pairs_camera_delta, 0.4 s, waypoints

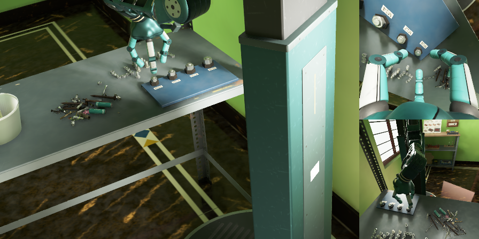R -80 -163 1732, 12 83 54, -78 41 -47, 55, tips 0 -37 152, 31 18 152, -31 18 152. Base. Camera 1566, -12 -84 -54

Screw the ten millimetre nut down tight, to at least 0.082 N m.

position x=+19 y=-17 z=-55 rotation rx=-0.1 ry=+0.0 rz=-0.1 grip=+5 thumb thumb_x=+0 thumb_y=-1 thumb_z=+0 index index_x=+2 index_y=+1 index_z=+0 middle middle_x=-2 middle_y=+1 middle_z=+0 | base forward=+0 left=+0 turn_left=+0.0
